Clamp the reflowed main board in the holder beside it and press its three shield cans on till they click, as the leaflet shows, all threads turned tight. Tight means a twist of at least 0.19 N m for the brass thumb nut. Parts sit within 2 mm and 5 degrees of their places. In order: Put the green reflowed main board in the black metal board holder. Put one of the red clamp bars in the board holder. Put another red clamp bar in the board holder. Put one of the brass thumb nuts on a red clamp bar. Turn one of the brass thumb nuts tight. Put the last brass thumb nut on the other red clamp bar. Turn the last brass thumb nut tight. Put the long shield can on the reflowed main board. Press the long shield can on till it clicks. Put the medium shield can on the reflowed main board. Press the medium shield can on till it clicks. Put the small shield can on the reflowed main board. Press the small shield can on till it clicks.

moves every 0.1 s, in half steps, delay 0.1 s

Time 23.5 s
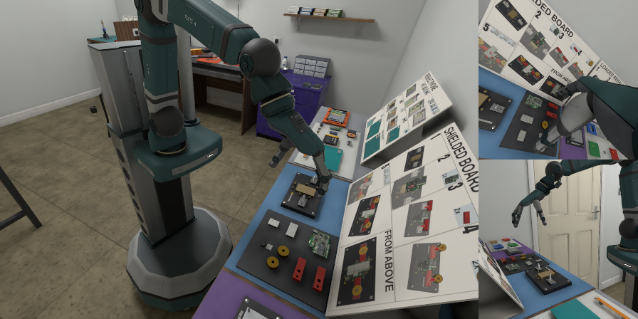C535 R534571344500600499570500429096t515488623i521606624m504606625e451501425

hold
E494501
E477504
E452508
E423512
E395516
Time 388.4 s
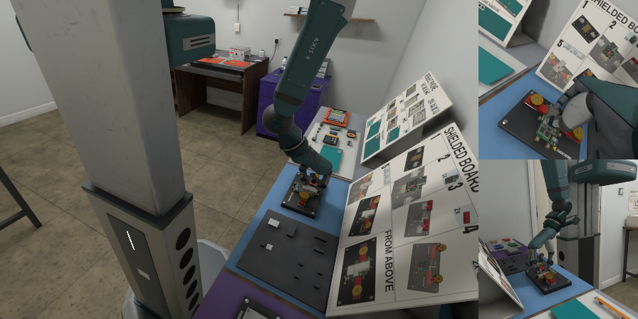C535 R559605376510598516588499453007t515531624i516561625m507544574e541467375

Rt500502500i500500501m499500500
Rt500504500i500499500
Rt500505499i500497499m500500497
Rt500501500i500501500m500500501
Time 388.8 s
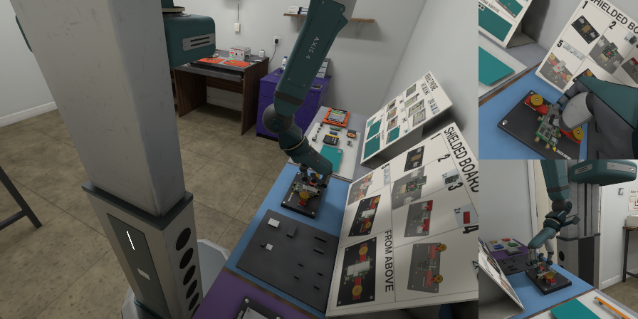C535 R559605376510598516588499453003t515533624i516559625m506544574e541467375

Rm500500501
R500502500t500498501
R500504500
R500504500
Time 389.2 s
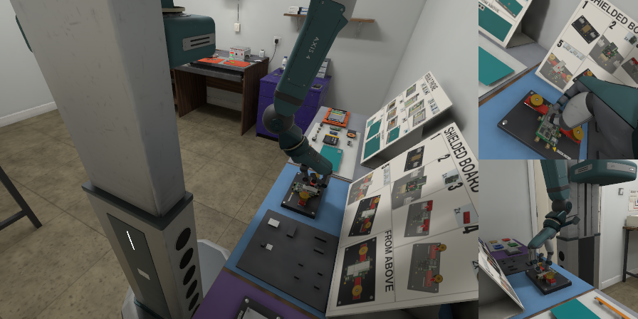C535 R559605376510598516588499453004t515533624i516560625m506544574e541467375

R500504500
R500504500
R500504500
hold
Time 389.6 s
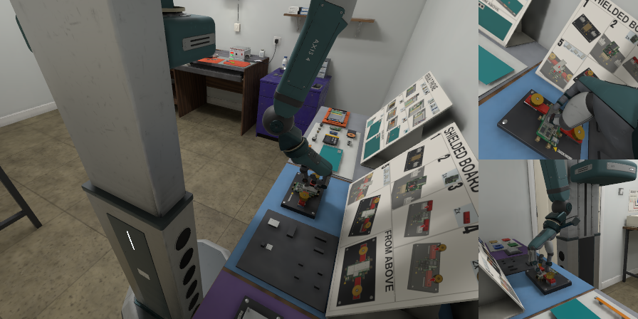C535 R559606376510598516588499453004t515533625i516560625m506544574e541468375

R500502500
hold
R498504501
hold
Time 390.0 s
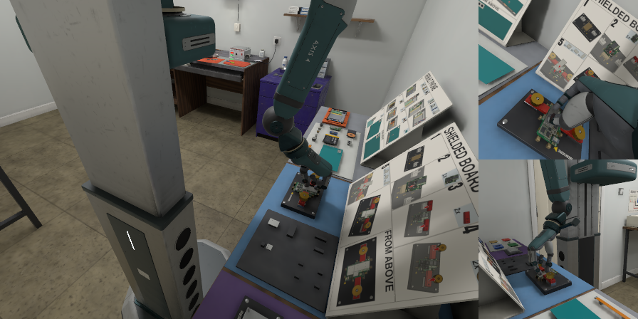C535 R559606376510598516588499453004t515533624i516560625m506544574e541469375

R500504500
hold
R500504500
hold
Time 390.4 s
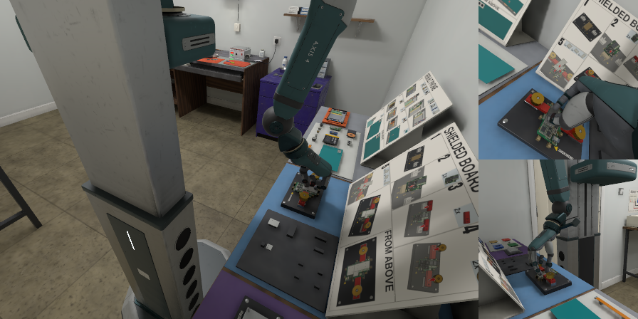C535 R559606376510598516588499453003t516534624i516560625m506544574e541469375

R500506500
Rt499498500
hold
R500508500
hold
R500510500
hold
Ri499501500
R500512500
Rt498498501
Rt499498501
R500514500t500503499i501496499m500500498
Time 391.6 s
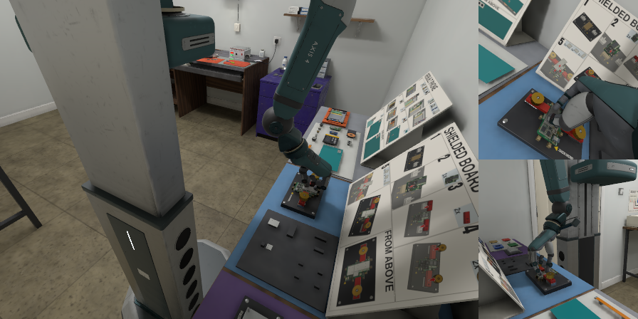C535 R559606376510598516588499453003t516534624i516560625m506544574e541469374

Rt500504499i501495499m500500497
R500516500
Rm500500497
R503500500m500500497
hold
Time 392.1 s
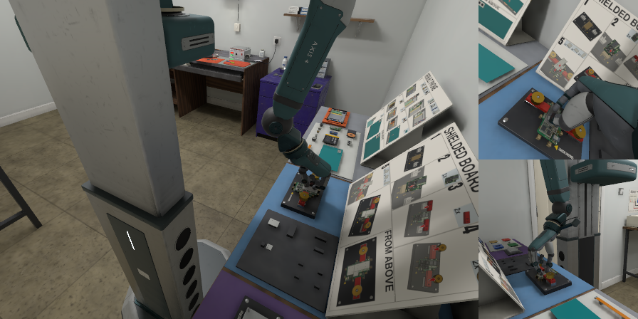C535 R559607376509598516588499453000t516535623i516556624m506544571e541469374

Rt500502500m500500497
Rt500502500m500500497
Rm500500497
hold
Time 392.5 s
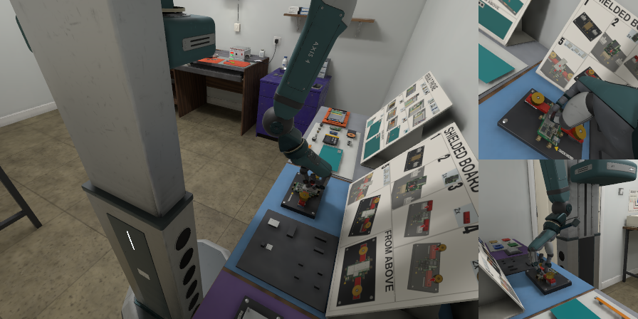C535 R559607376510598516588499453000t516538623i517555624m506544568e541469375

Rt499494501i499506501m500499508
R500498500t499493501m500499508
R499492498t499492502
R499486498
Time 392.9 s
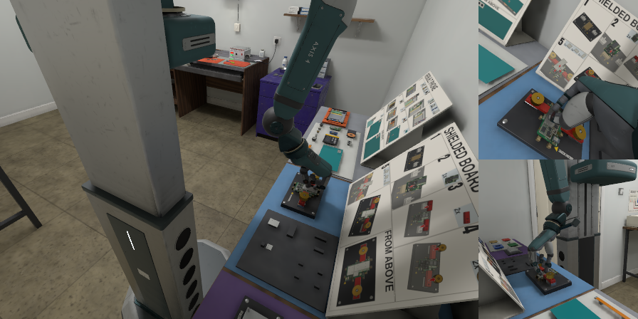C535 R559606376510598516588499453003t515534624i516560625m506543573e541468374

R497482500t500500501
R496482498t501502499
R494484495498498501500
R491484494497498502500
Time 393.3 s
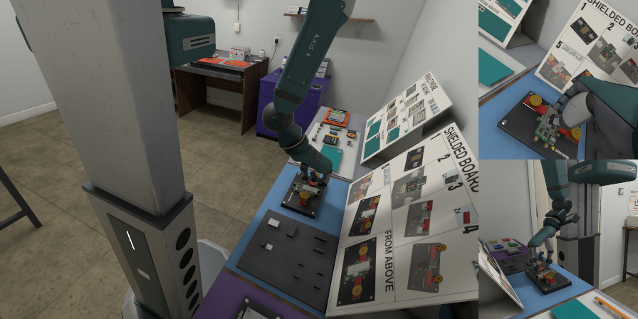C535 R559603376510598516588499453005t515532625i516561625m506543574e540464374

R491484494
R494486495498498501500
R495490496498498501500
R498492497
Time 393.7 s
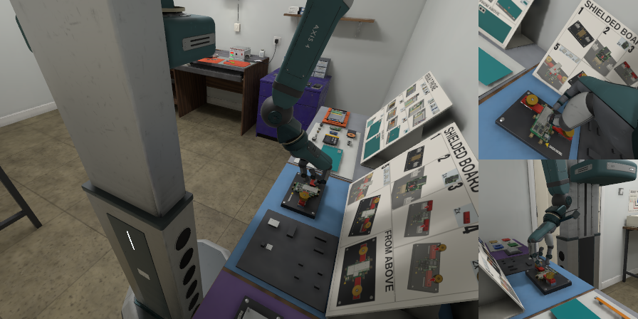C535 R557600375509599514589499454004t515533624i516561625m506543574e540462373

R499494498
hold
hold
hold
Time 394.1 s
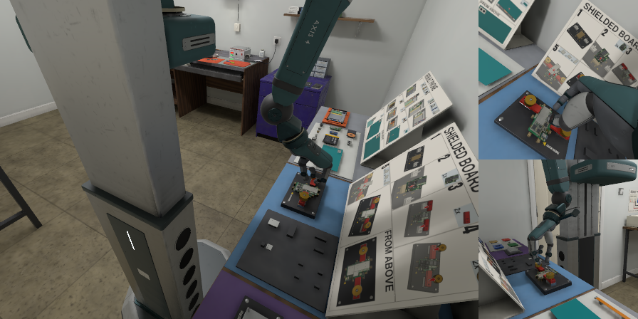C535 R557599374508599514589499454004t515533624i516561625m506543574e539460373

R484500499500500500500
R469500499500502500500
R453500498500504500500
R442500497500504500500
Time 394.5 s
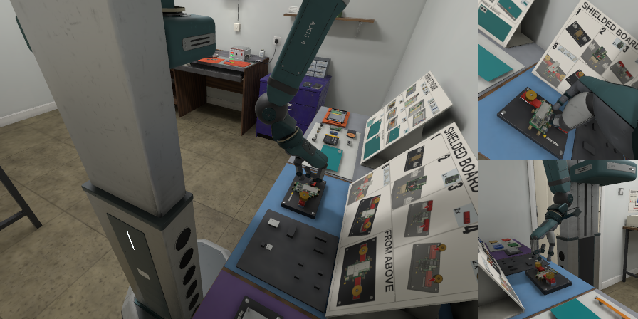C535 R551598374508599514588499453004t515533624i516561625m506543574e539462372

R436502496498504501500
R436504496498504501500
R436508499497500502500
R434508500492498503500
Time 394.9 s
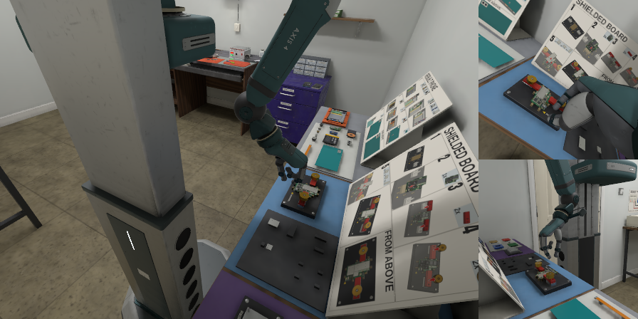C535 R537599374508599512587499451004t515533624i516561625m506543574e539466367

R434510500492496503500
R436510499492496503500
R436510499492498503500
R439508499494498505500
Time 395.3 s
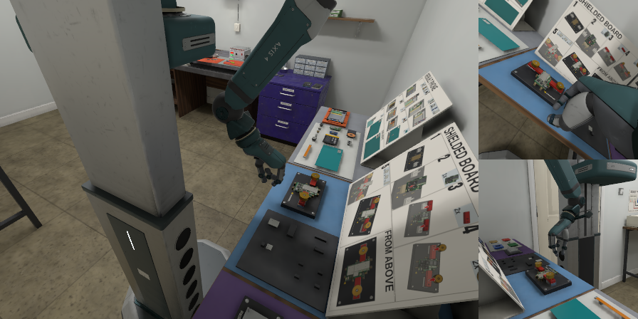C535 R524601374505600506588498453004t515533624i516561625m506543574e538475363

R446508499494498505500
R458508497495500504500
R470506498497500502500
R480502500
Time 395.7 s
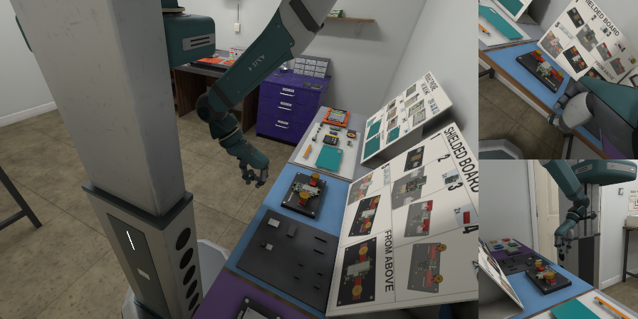C535 R514603373502600502589499454004t515533624i516561625m506543574e536481358

R490500500498500501500
hold
hold
hold
B501500498
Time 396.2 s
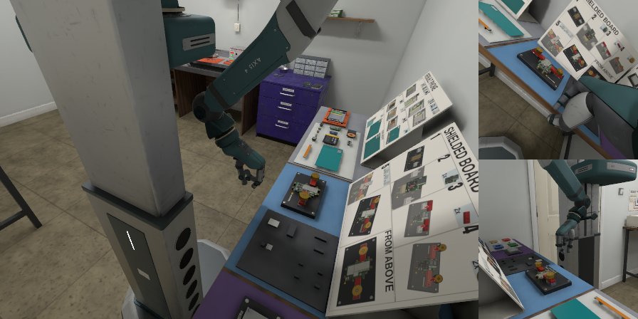C535 R513603373502600502589499454004t515533624i516561625m506543574e536482358

B503500494
B505500487
B508500480
R500500500 B512500473
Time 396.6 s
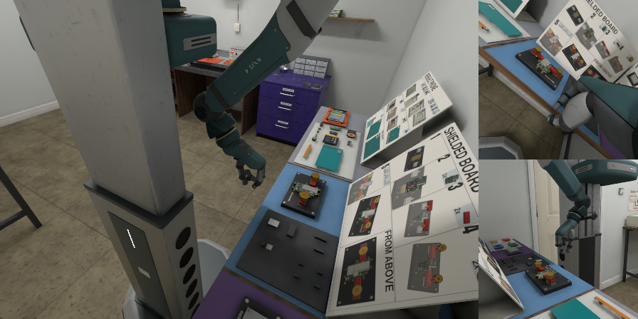C535 R514603373502600502587499451004t515533624i516561625m506543574e536482357

B515500466
B518499459
B520499453
B523499448
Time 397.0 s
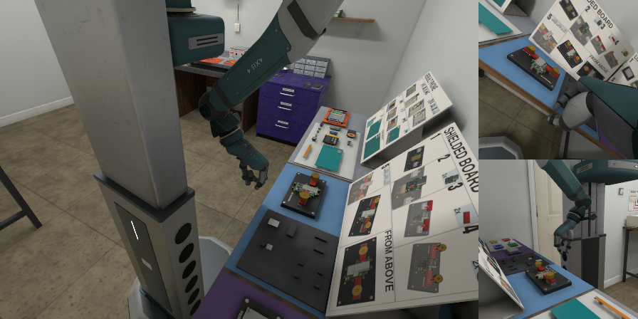C535 R516603372502600501581499441004t515533624i516561625m506543574e536482353

B525499444
R500500500 B527498437
B529498432
B531498429
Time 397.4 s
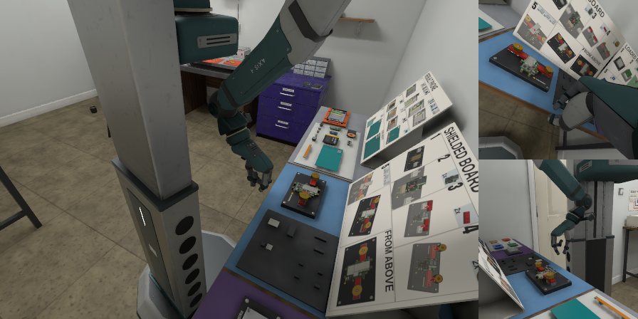C535 R519603370502600501569499427004t515533624i516561625m506543574e535482348

B533498426
R500500500500502500500 B534497422
B535497419
B536497418
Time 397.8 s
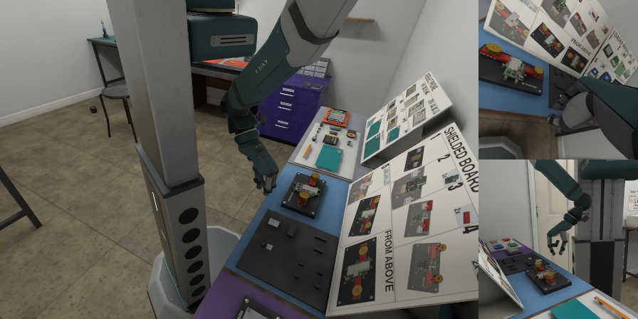C535 R523603367503600500549499413004t515533624i516561625m506543574e533482341

B537497416
B538497414
B538497414
B537497415
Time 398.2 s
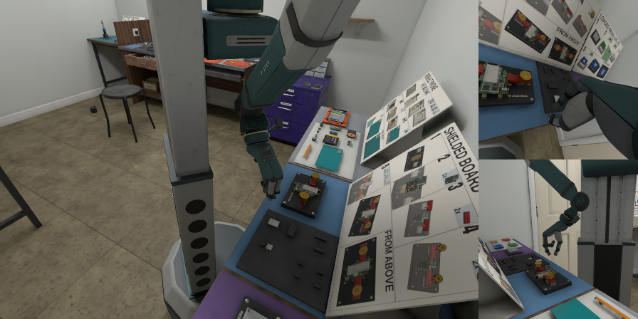C535 R526603363503600500526499403004t515533624i516561625m506543574e530482335

B537497414
B537497416
B536497418
B535497420
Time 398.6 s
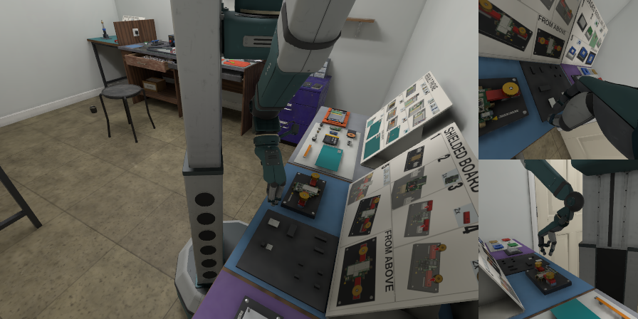C535 R528603358503600499504499400004t515533624i516561625m506543574e526482331

B533497423
B532497426
B530497431
B529497436
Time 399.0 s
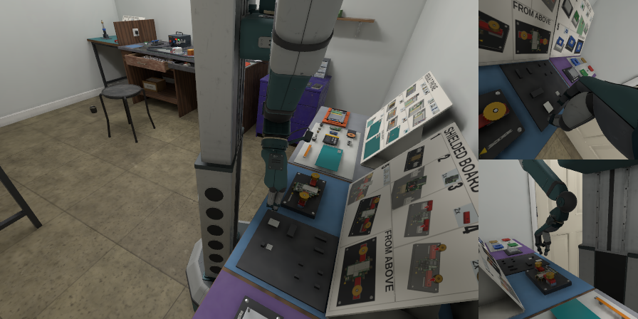C535 R528603353502600499481499402004t515533624i516561625m506543574e520482327

B527498441
B524498447
B522498450
B519498456
